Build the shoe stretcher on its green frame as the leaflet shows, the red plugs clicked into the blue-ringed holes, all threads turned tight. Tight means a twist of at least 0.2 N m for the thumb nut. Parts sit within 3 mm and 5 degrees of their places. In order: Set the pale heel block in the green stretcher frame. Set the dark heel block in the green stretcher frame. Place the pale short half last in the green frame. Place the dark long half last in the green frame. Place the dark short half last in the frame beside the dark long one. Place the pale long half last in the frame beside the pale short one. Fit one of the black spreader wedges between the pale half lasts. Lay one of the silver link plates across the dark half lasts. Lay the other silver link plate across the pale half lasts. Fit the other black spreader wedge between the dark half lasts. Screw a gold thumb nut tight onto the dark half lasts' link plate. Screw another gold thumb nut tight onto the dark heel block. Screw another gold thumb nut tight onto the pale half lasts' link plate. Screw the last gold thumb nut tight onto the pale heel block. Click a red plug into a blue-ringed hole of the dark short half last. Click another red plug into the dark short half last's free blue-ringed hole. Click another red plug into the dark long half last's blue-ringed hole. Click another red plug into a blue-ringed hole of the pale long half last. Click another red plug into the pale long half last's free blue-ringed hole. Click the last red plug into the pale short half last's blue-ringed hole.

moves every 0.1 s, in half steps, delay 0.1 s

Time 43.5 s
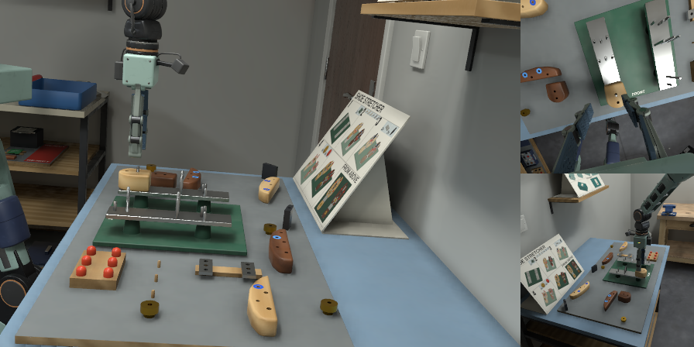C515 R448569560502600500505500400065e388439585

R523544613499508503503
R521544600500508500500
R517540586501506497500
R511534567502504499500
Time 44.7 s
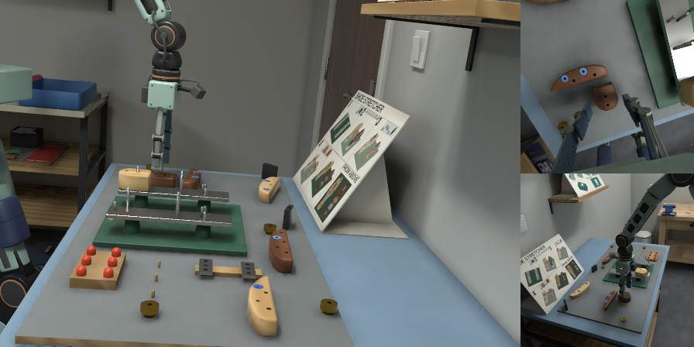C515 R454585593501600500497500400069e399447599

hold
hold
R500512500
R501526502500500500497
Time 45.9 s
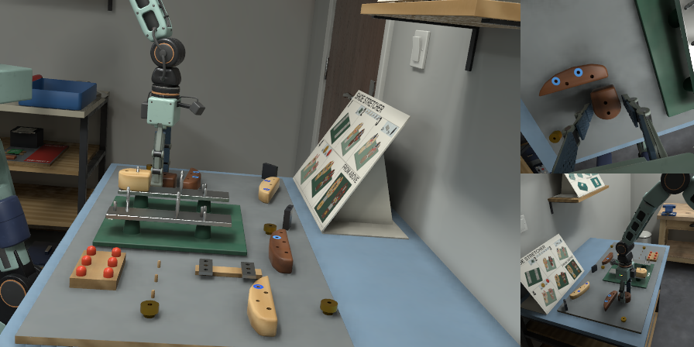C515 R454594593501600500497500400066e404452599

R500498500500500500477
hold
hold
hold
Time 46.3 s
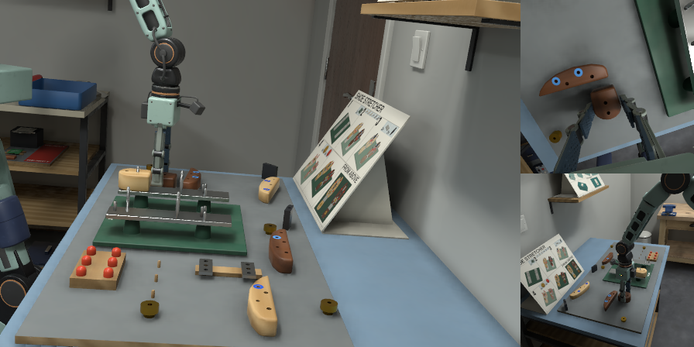C515 R454594593501600500497500400055e404452599

hold
hold
hold
hold
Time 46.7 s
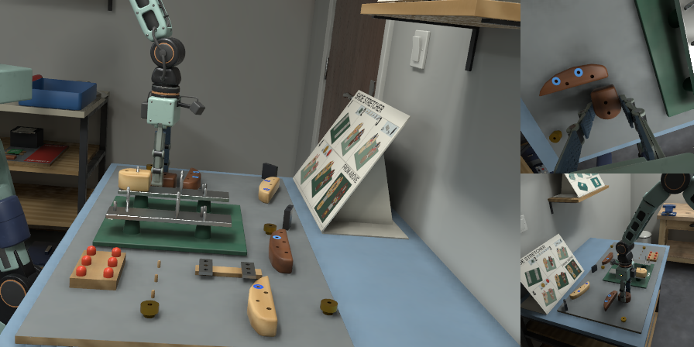C515 R454594593501600500497500400054e404452599

R499486498
R500466496
R498438483
R496420463500498500500
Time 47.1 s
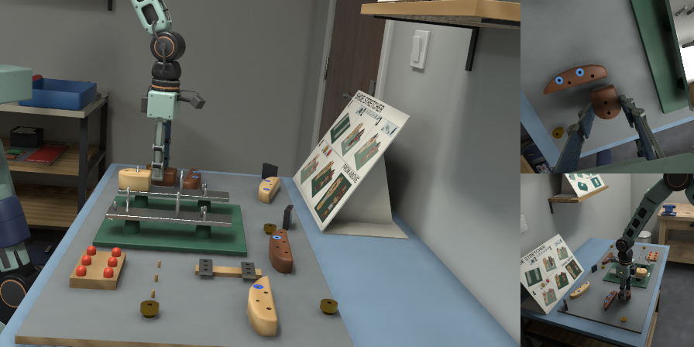C515 R454587592501600500497500400054e400448599

R494418435
R494426410501496502500
R494442394
R491456388500496500500
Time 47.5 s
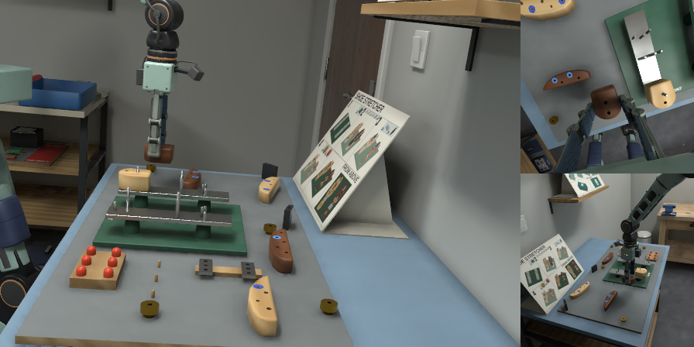C515 R453571574501600500499500400054e391440590

R491468384500494500500
R491474379
R491482379500496500500
R491482379499496498500
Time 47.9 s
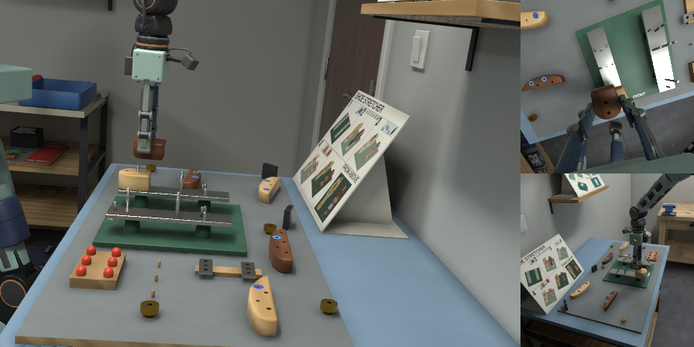C515 R451565548501600501503501400054e388441578

R491486379499496498500
R493490383498496501500
R493496395498496501500
R494502410499496498500
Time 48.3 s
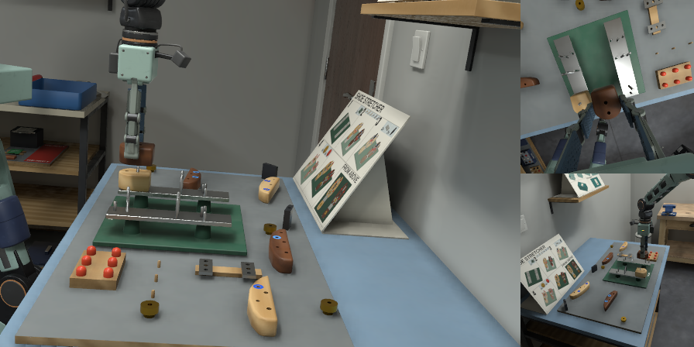C515 R450563523500600501506501400054e389447566

R494510430
R496518452497498499500
R500520475
R500518491
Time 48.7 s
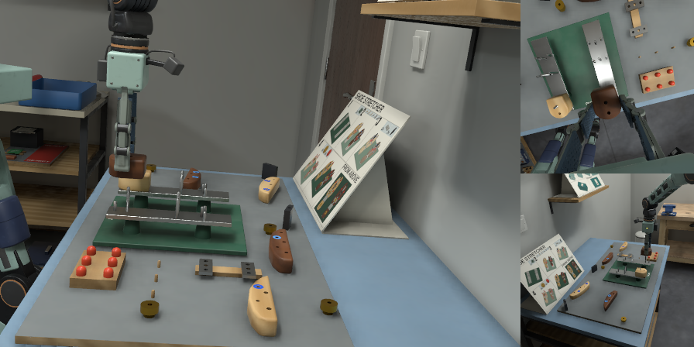C515 R449566511501600500508500400054e390452559

R499512498500500500500
R500506500
hold
hold
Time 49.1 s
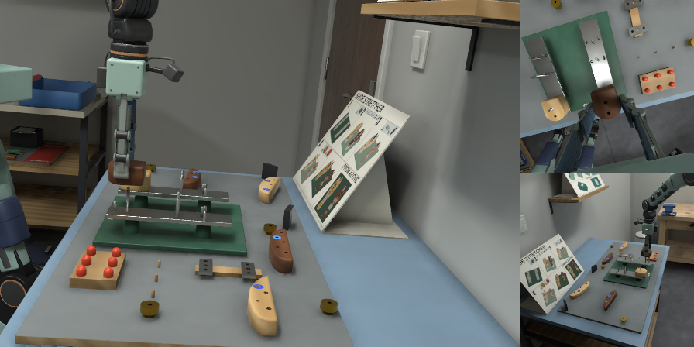C515 R449568511501600500508500400054e390453559

R500500500
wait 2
R499502498
R498506496498500501500
R498508496
R500508500
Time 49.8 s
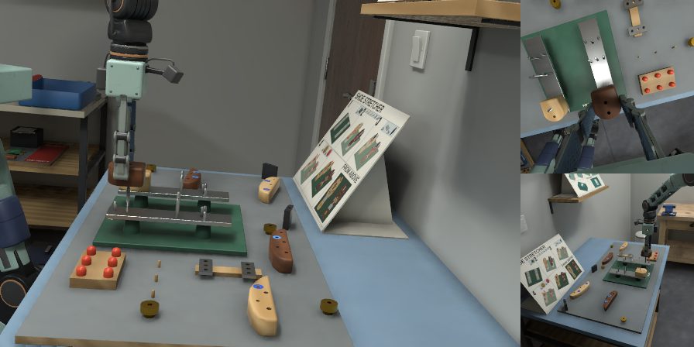C515 R449568510501600499508499400054e391453558

R500508500
R498510501
R498512501
R500510500
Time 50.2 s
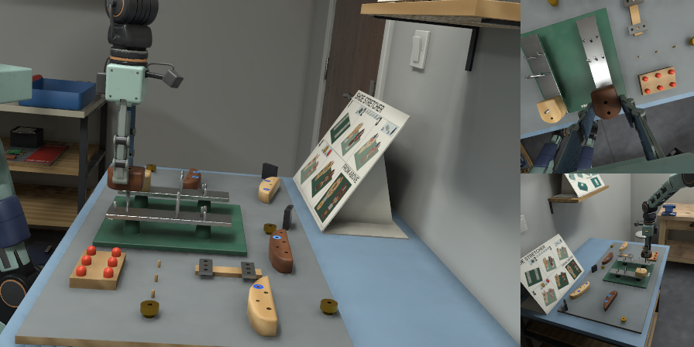C515 R449571510501600499508499400054e391454558

R502510499
R502510499
R500510500
R500510500
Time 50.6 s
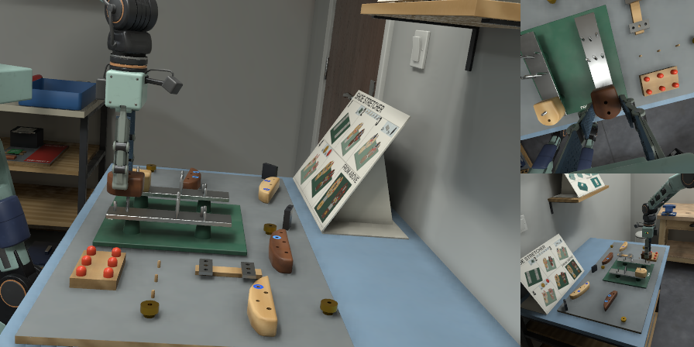C515 R449573510501600499508499400054e392455557

R500510500
R500512500
R498512501
R498510501
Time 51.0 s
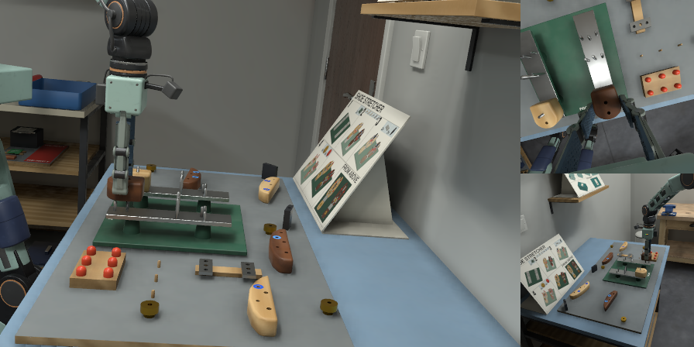C515 R449576510501600499508499400054e393457557

R500508500
R502510499
R502512499
R500512500
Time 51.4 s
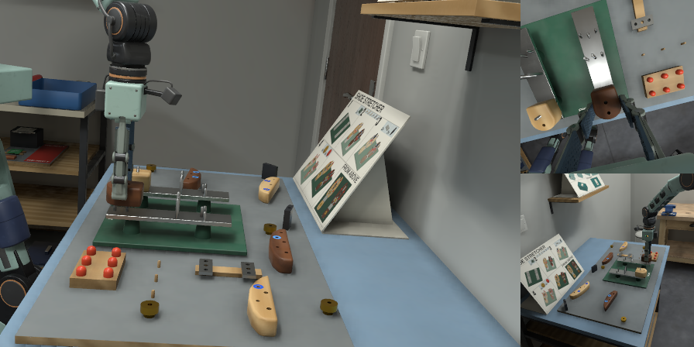C515 R449578510501600499508499400054e393458556

R500510500
R498510501
R500510500
R500510500
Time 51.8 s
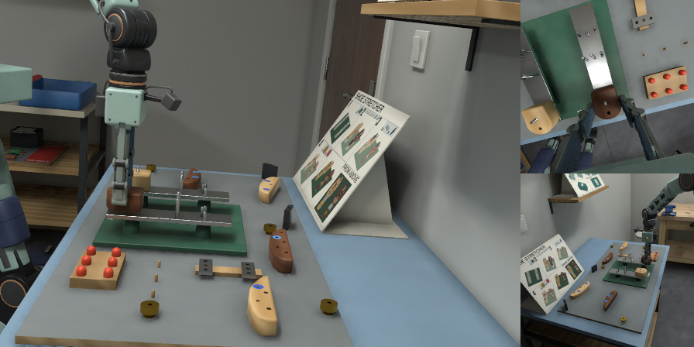C515 R449580510501600499508499400054e394459556

R500508500
hold
hold
R500502500500500500511
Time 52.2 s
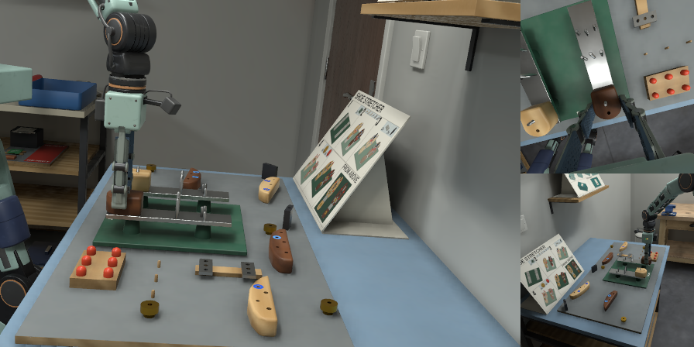C515 R449581510501600499508499400054e394460556

R500500500
hold
hold
hold
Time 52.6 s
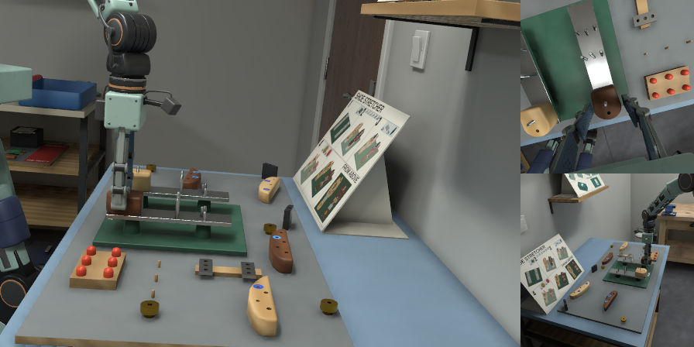C515 R449581510501600499508499400065e394459556

hold
R500488500
R500474500
R500456500
R500446500e489474517
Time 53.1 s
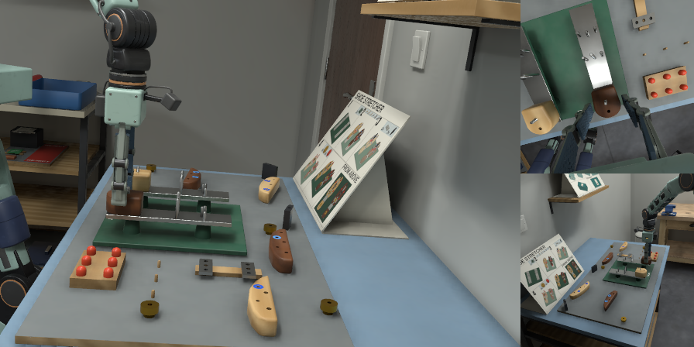C515 R449578510501600499508499400065e393457557

R500450500
R499466503
R500484500
hold
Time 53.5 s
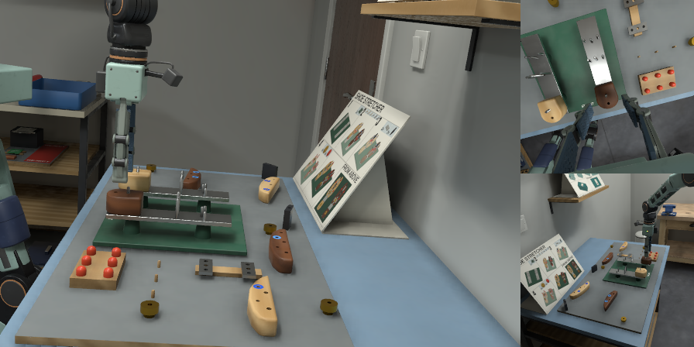C515 R449568510501600499508499400065e391453559

hold
hold
hold
B501498501
B502495504
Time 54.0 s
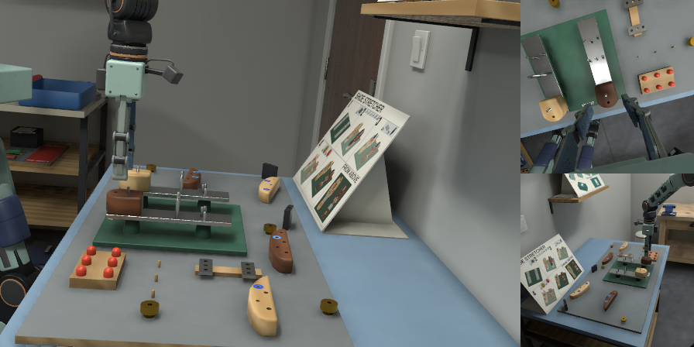C515 R449568510501600499508499400065e391453559

B503490507
B505486509
B507482512
B508479514
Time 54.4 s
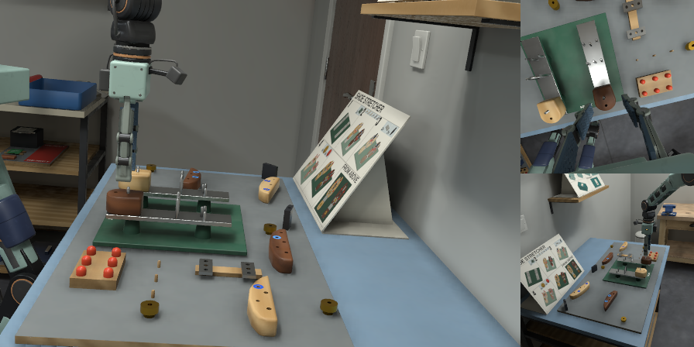C515 R452568508501600499511499401065e392453555

B509476517
B510473519
B511471521
B512469522
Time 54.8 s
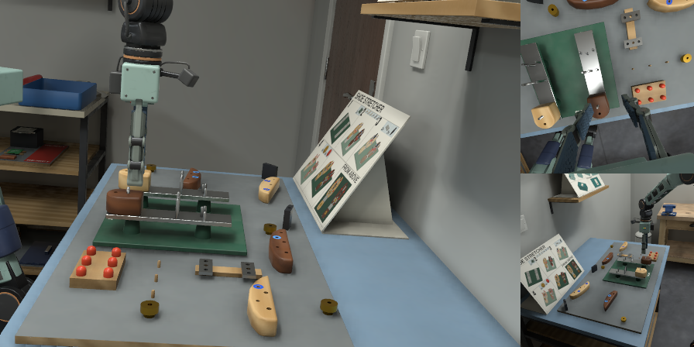C515 R457568503501600499516499401065e396453546

B513466523
B513464524
B514463525
B515462527
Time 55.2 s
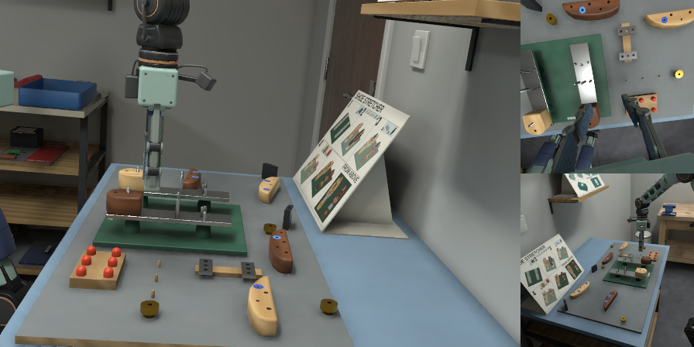C515 R465568496501600499523499403065e401453535

B515462527
B514462526
B514463526
B514463526
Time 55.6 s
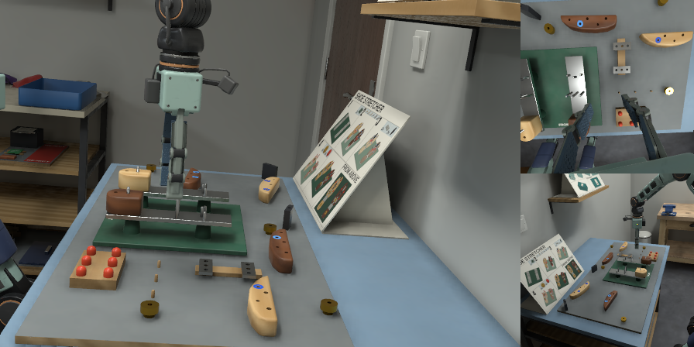C515 R475568490501600499531499405065e407453524

B514465525
B513466523
B512468522
B511470521
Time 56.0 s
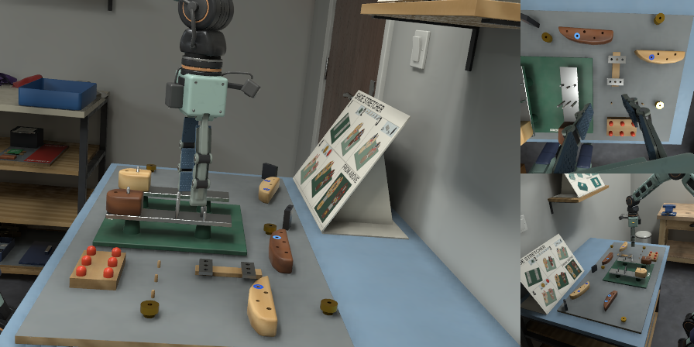C515 R484568485501600499538499407065e414453514

B510474518
B509477516
B508479514
B506483512
